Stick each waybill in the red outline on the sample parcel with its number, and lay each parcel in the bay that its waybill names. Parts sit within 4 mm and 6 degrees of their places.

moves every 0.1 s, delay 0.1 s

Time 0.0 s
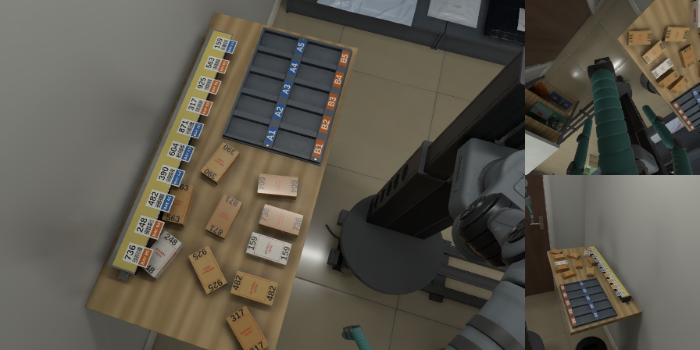C570 R536686226500600500405500531128e579613266

hold
B500500498
B500500492
B500500485
B500499477
B500499469
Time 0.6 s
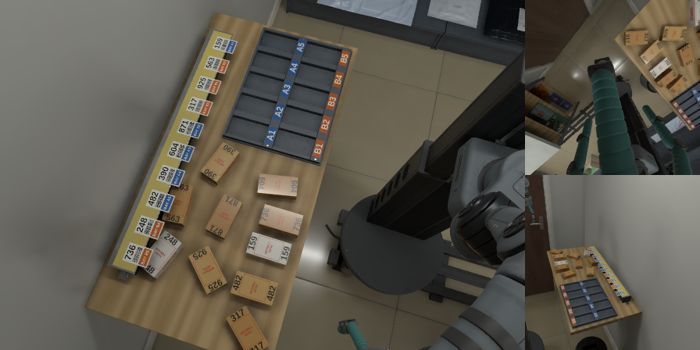C570 R532686230500600500406500535128e576613269

B500499461
B500499455
B500499449
B500499442
B500499436
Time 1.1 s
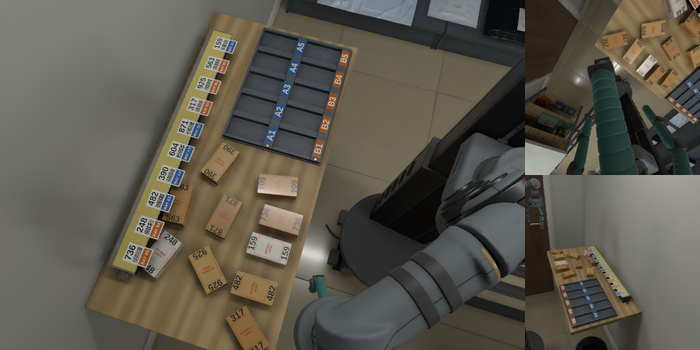C570 R516686250500600500414500551128e566613280

B501499432
B501498428
B500498424
B500499420
B500501418
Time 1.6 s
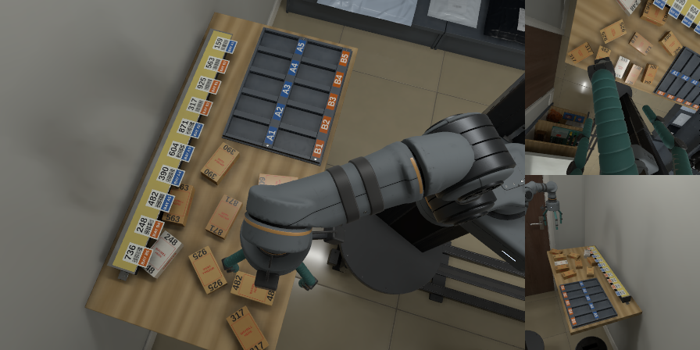C570 R498686286500600500431500572128e555613301

B500501416
B500500415
B500499415
B500500416
B500500417
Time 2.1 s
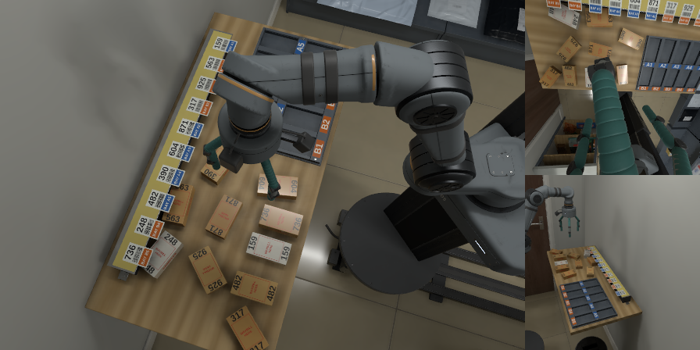C570 R492686331500600500457501590128e551613327

B500500419
B500500422
B500500425
B500500429
B500500433
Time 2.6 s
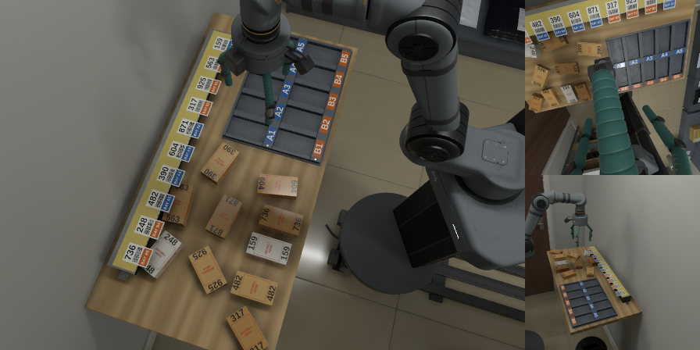C570 R498686371500600499484501599128e554613351

B500500439
B500500445
B500500451
B500500457
B500500464
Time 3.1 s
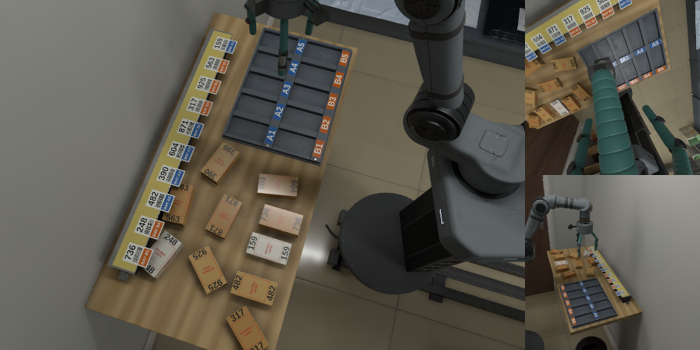C570 R509686397500600499504501600128e560613367

B500500472
B500500480
B500500487
hold
hold
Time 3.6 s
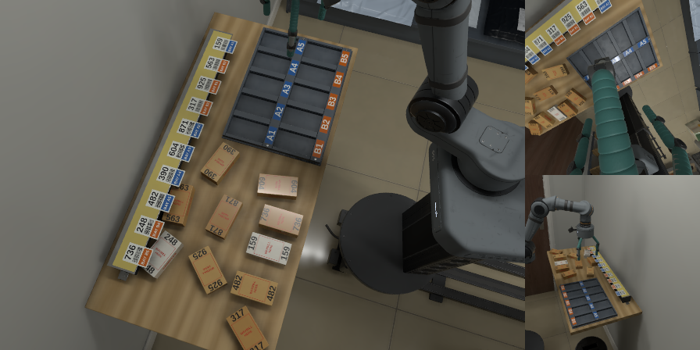C570 R515686406500600500511500599128e563613372

hold
R500501500 B500500499
R500504500e500504500
R500509500e500510500
R500514500e500515500
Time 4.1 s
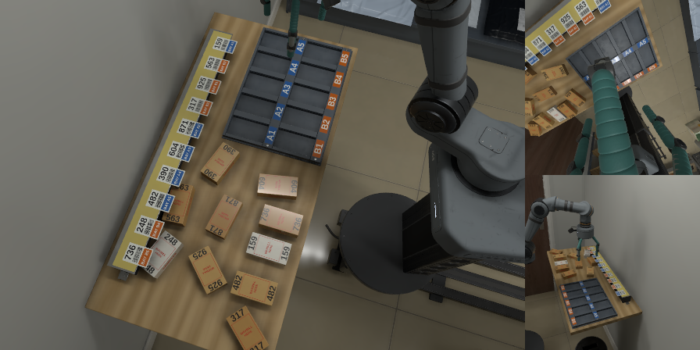C570 R515688406500600500511500599128e563615372

R500518500e500518500
R500522500e500520500
R500526500e500521500
R500525500e500521500
R500523500e500521500
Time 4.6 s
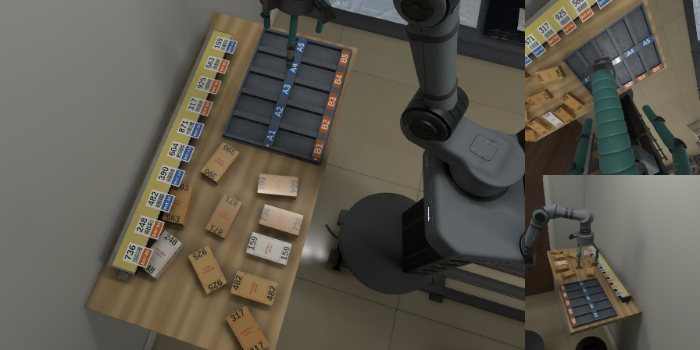C570 R514700406500600500511500599128e563625372

R500521500e500521500
R500521500e500521500
R500520500e500521500
R500520500e500521500
R500519500e500521500
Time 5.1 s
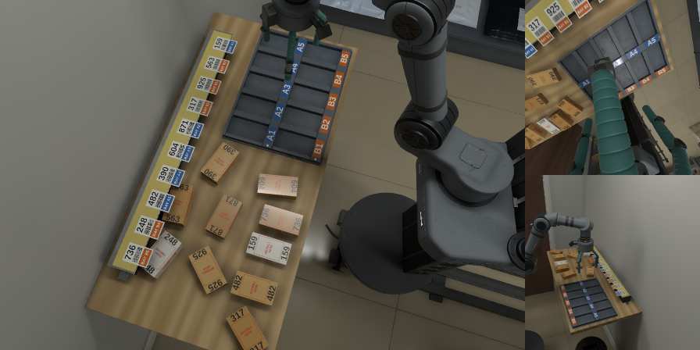C570 R514711406500600500511500599128e563637372

R500521500e500521500
R500521500e500521500
R500521500e500521500
R500520500e500521500
R501521500e500521500
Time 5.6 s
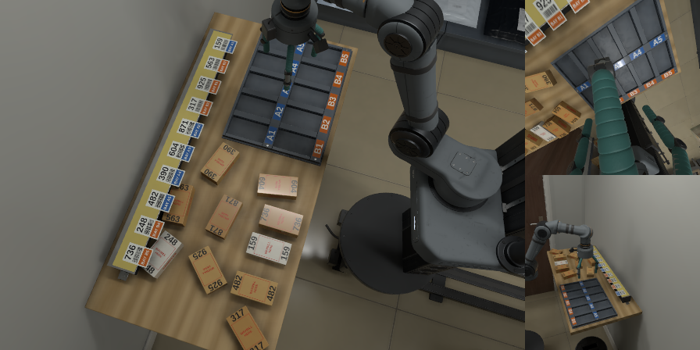C570 R514723406500600500511500599128e563648372

R500522500e500521500
R500522500e500521500
R500521500e500521500
R500520500e500521500
R500520500e500521500
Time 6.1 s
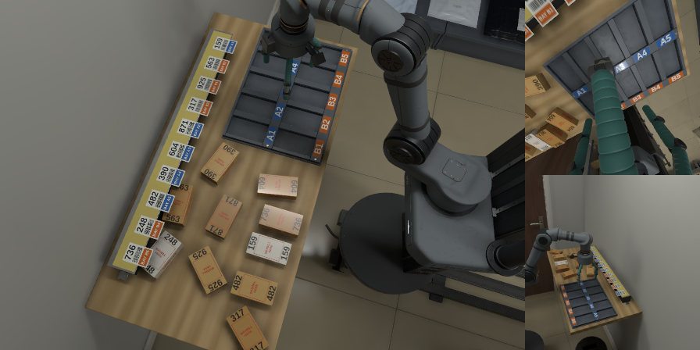C570 R515734406500600500511500599128e563659372

R500521500e500521500
R500520500e500521500
R500520500e500521500
R500520500e500521500
R500518500e500521500
